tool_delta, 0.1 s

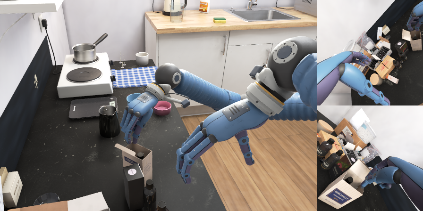R -77 520 650, -32 91 -26, -55 -40 -73, 2, tips 17 28 144, 15 56 142, 6 36 80, -9 32 70. L 121 371 385, 0 100 0, 98 0 20, 116, tips 15 27 139, 23 -111 142, 6 -111 142, -11 -111 137. Camera 1455, 0 52 85, 100 -1 0

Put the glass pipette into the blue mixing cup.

R500498504501493516498t499499499i500500500m500499502r500500500 L500500500
